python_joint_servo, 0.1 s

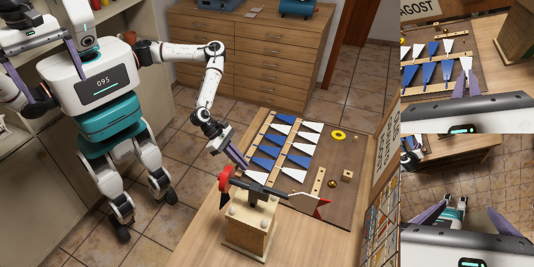R joints 166 23 -124 74 -27 115 -136, 331 -172 516, 0 0 -100, 0 -100 0, 128. L joints 92 43 -112 102 38 -68 97, 622 263 66, 67 23 -71, 32 -95 0, 9. Torso joints 380. Base. Camera 1049 -259 888, -58 44 -69, 66 75 -8
right.servo_j([2.893, 0.406, -2.160, 1.295, -0.476, 2.001, -2.379])
right.gripper.move(0.128)
left.servo_j([1.600, 0.744, -1.946, 1.783, 0.671, -1.187, 1.690])
left.gripper.move(0.009)
torso.move(0.380)
base.move(0.000, 0.000, 0.000)

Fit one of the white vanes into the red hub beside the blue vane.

left.servo_j([1.575, 0.733, -1.948, 1.771, 0.648, -1.187, 1.712])
left.gripper.move(0.015)
